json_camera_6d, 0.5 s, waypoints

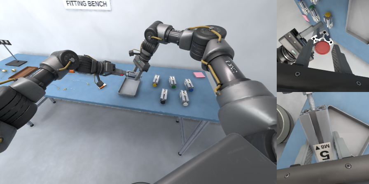R -24 -100 709, -43 73 53, -45 -68 58, 40. L -96 -109 644, 75 7 65, -66 4 75, 40. Camera 1396, 0 -72 -69
{"right": {"position": [-0.024, -0.100, 0.709], "rotation": [-0.782, -0.012, -0.624, -0.450, -0.682, 0.577], "gripper": 0.040}, "left": {"position": [-0.096, -0.109, 0.644], "rotation": [-0.027, 0.997, -0.073, -0.657, 0.038, 0.753], "gripper": 0.040}}

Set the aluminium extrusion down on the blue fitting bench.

{"right": {"position": [-0.024, -0.101, 0.709], "rotation": [-0.781, -0.013, -0.624, -0.450, -0.682, 0.577], "gripper": 0.000}, "left": {"position": [-0.097, -0.109, 0.644], "rotation": [-0.621, 0.392, 0.679, -0.214, -0.918, 0.333], "gripper": 0.040}}
